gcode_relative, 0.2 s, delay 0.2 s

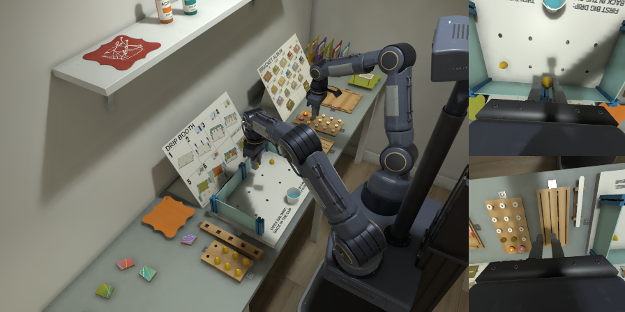R 447 -370 132, 0 0 -100, 0 100 0, 16. L 524 9 116, -1 0 -100, 0 100 0, 20. Base. Camera 12 834 1097, 43 -58 -69, -83 -55 -6

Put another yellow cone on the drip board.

T2 G91 G1 X0.9 Y-11.7 Z-19.6 A0.0 B0.0 C0.0 S0.5
